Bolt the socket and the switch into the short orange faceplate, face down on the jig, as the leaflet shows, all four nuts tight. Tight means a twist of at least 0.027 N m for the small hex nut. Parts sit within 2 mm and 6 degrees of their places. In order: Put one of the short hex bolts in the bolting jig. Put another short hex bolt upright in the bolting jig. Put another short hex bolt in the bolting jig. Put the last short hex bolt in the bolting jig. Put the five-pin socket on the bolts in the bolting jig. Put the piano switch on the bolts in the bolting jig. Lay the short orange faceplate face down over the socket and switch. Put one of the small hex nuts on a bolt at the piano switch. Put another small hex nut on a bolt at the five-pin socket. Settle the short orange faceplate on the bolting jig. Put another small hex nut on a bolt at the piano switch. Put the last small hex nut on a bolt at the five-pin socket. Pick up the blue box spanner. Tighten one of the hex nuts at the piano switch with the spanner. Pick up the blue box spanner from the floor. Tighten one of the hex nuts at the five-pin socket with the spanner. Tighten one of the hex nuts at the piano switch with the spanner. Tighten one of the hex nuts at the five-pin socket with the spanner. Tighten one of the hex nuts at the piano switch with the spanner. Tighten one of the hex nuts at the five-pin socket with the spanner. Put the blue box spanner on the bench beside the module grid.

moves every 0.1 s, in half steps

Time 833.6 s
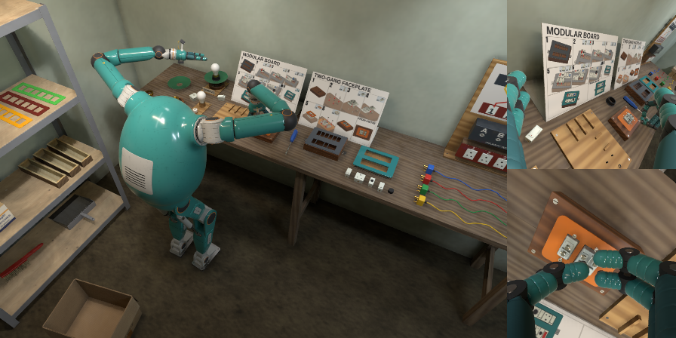C548 R507815622512599502401512488004t500489630i512510630m488510631e536755555 L429759696596524516525458413126t500575645i512426647m488426647e303747665

R510456490503508500500 L553528468484494526500
R512458484503510500500t500494500i500506501m500505500 L560536466481492529500
R518446478507516498500t500486501i500514500m500514499 L573534459478488532500
R525442471511522497500t500480500i500520500m500517499 L582542451475486537500
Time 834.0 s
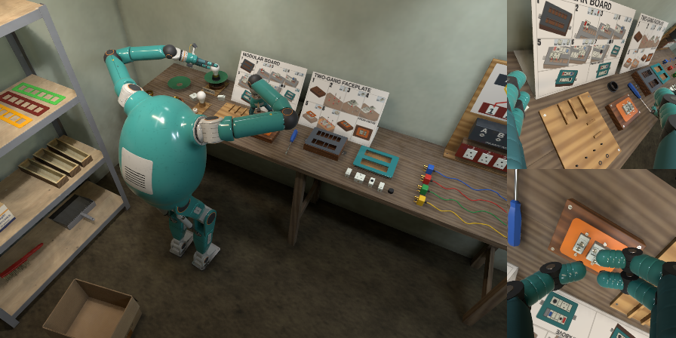C548 R510803619514599505401514497014t500484630i512515631m488515631e536749549 L443768688587547516541451423126t500575645i512426647m488426647e319749675

R530442465511526497500m500516500 L586544447476484540500e644502549
R532444461513526498500 L586546447478482540500e652492534
R533446462513526498500 L585546448478480540500e657488517
R530448462513526498500 L584546450480478539500e656492502
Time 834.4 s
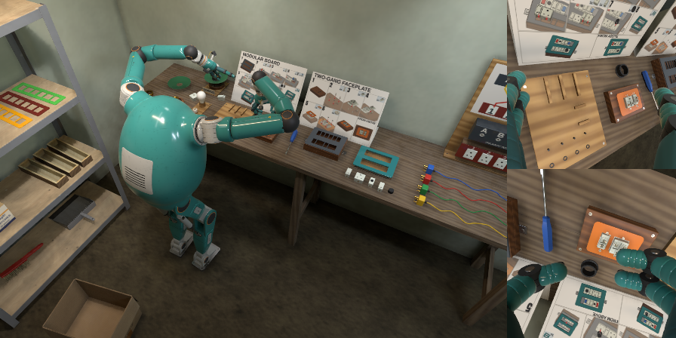C548 R517791611518598511403515518045t500468630i512530630m488530631e535741535 L462779677567573515564454439126t500575645i512426647m488426647e352749683

R529452467511524500500 L577538454485480533500e652536488
R525458471511522500500 L568536460488482530500e649588474
R523458473511522500500 L567536462488482530500e650600452
R526454470511522500500 L571538460489480531500e648576428
